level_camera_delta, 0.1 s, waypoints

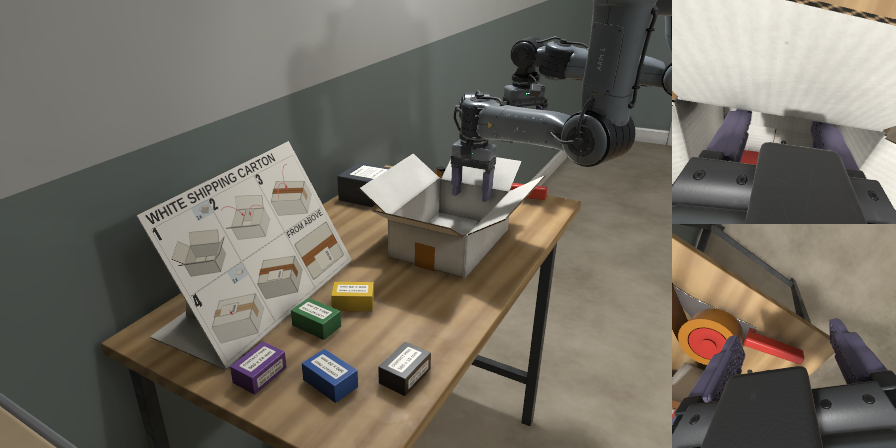R 480 497 1532, 0 100 0, 98 0 18, 94. L 302 573 1301, 0 100 -1, 82 0 -57, 66. Camera 659, -2 44 90, 100 5 0

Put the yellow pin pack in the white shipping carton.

R500500500500498500500 L494494491500500500500
